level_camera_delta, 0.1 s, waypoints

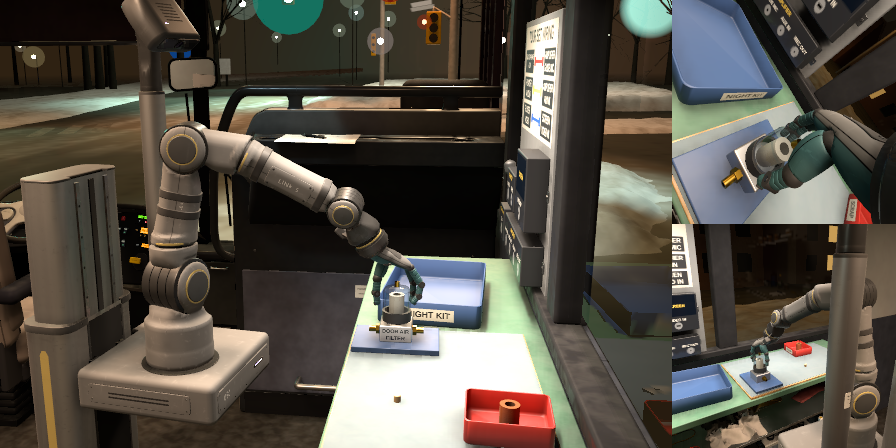R 115 458 1343, -2 100 -1, 98 2 21, 60, tips 13 3 105, 18 75 105, 4 75 105. Base. Camera 1424, 0 22 97, 100 0 0

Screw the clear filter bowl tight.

R501498500500469499501t500500500i500500500m500501500 B500500500
